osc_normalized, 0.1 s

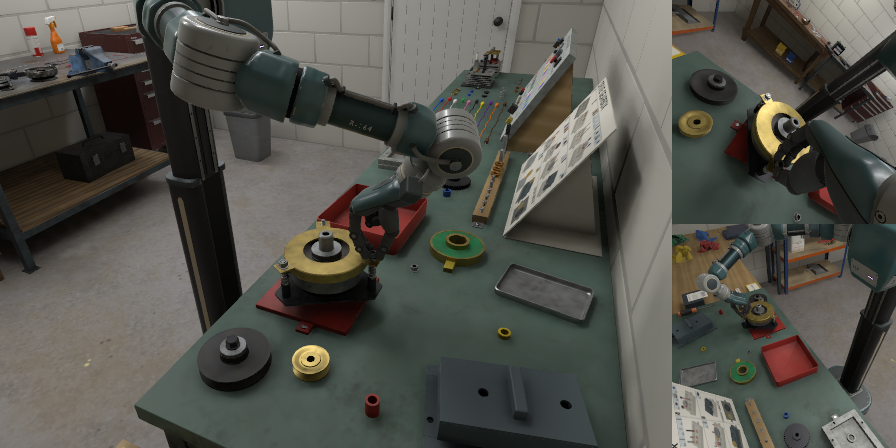R 506 -272 124, 0 2 -100, -100 7 0, 5, tips 15 36 124, 24 57 125, 6 56 125, -10 43 56, -22 42 51. Base. Camera 713 -848 534, -37 78 -51, 91 42 -2

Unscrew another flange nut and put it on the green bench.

[-0.002, 0.001, 0.022, 0.001, 0.005, 0.015, 1.00, 0.000, 0.000, 0.000, 0.000, 0.000, 0.000, 0.000, 0.000, 0.000, 0.000, 0.000, 0.000, 0.000, 0.000, 0.000, 0.000, 0.000, 0.000]
